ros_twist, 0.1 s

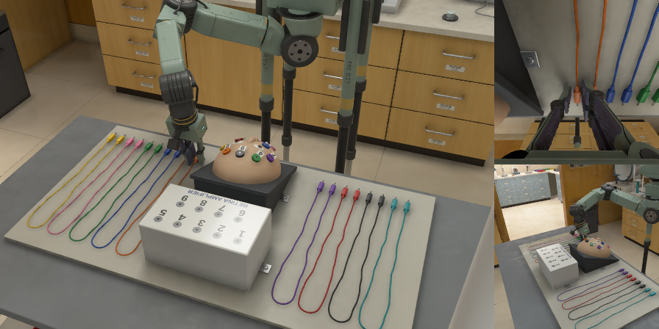R 653 -141 35, -23 0 -97, -2 -100 0, 18. Base. Camera 1649 409 896, -73 -30 -62, -37 93 -2

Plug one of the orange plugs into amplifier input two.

twist: {linear: {x: 0.000, y: 0.001, z: -0.003}, angular: {x: -0.02, y: -0.02, z: 0.00}}
gripper: {position: 0.000}
cmd_vel: {linear: {x: 0.000, y: 0.000}, angular: {z: 0.00}}
